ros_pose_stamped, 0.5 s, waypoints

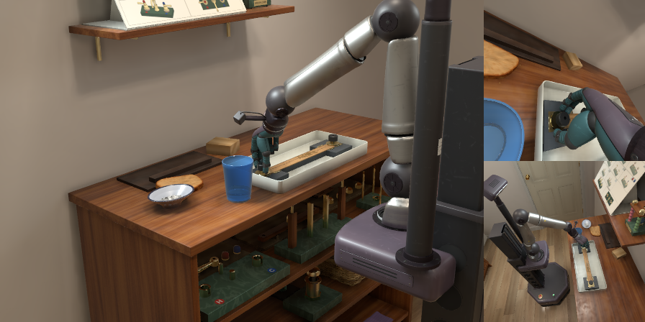R 488 9 49, -1 0 -100, 87 -50 -1, 38, tips 15 20 124, 24 73 126, 6 74 125, -10 41 66, -21 39 59. Base. Camera -575 1205 642, 65 -68 -34, -73 -68 -3
pose: {position: {x: 0.4883, y: 0.0091, z: 0.0491}, orientation: {x: -0.866, y: -0.500, z: 0.004, w: 0.001}}
gripper: {position: 0.0381}
thumb: {thumb_x: 0.0152, thumb_y: 0.0205, thumb_z: 0.1241}
index: {index_x: 0.0235, index_y: 0.0735, index_z: 0.1257}
middle: {middle_x: 0.0061, middle_y: 0.0736, middle_z: 0.1254}
ring: {ring_x: -0.0100, ring_y: 0.0407, ring_z: 0.0656}
little: {little_x: -0.0214, little_y: 0.0392, little_z: 0.0592}
base: {forward: 0.0000, left: 0.0000, turn_left: 0.000}

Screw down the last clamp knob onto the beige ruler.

pose: {position: {x: 0.4887, y: 0.0071, z: 0.0495}, orientation: {x: -0.697, y: -0.717, z: 0.001, w: 0.000}}
gripper: {position: 0.0383}
thumb: {thumb_x: 0.0153, thumb_y: 0.0197, thumb_z: 0.1242}
index: {index_x: 0.0238, index_y: 0.0737, index_z: 0.1252}
middle: {middle_x: 0.0061, middle_y: 0.0742, middle_z: 0.1254}
ring: {ring_x: -0.0101, ring_y: 0.0406, ring_z: 0.0654}
little: {little_x: -0.0215, little_y: 0.0392, little_z: 0.0590}
base: {forward: -0.0004, left: 0.0003, turn_left: 0.000}
